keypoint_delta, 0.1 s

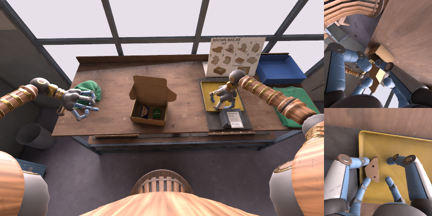R 425 874 562, 0 100 0, 60 0 80, 76, tips 0 -48 178, 48 0 178, 0 47 179, -48 0 179. L -401 736 437, 76 64 -10, -64 77 9, 15, tips 0 0 178, 34 0 132, 0 -34 132, -34 0 132. Base. Head -2 59. Camera 909, 0 86 52, 100 0 0

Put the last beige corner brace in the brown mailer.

R500500500503499504497499497t500501500i499500500m500499500r501500500 L500500500503496499497503500i500500500m500500500r500500500 B500500500
